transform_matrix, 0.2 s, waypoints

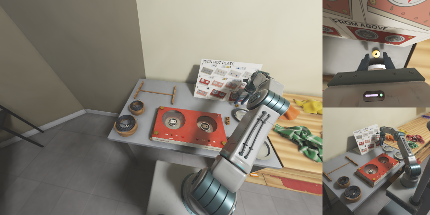R 669 -328 40, -1 2 -100, 18 -98 -3, 40. Base. Camera 2 163 633, 65 11 -75, 17 -99 0
matrix: 0.984 0.176 -0.009 0.669 0.176 -0.984 0.025 -0.328 -0.004 -0.026 -1.000 0.040; gripper: 0.040
base: 0.000 0.000 0.000

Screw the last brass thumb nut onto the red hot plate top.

matrix: 0.983 0.183 -0.001 0.670 0.183 -0.983 0.019 -0.328 0.002 -0.019 -1.000 0.041
